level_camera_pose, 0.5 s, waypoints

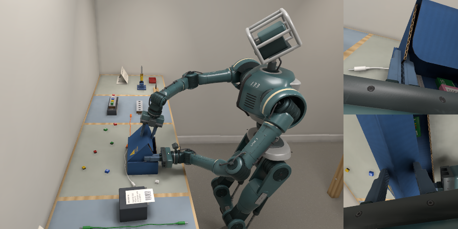R -83 745 1190, -25 97 -2, 96 25 9, 44. L -76 810 1088, -99 -3 -13, -13 -2 99, 2. Base. Camera 906, 3 46 89, 100 -6 0
R479686547475597498596525509044 L481703522401497487487498599002 B500500500

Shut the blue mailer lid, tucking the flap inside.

R476688547456589496589545509027 L481702522401497487487497599000
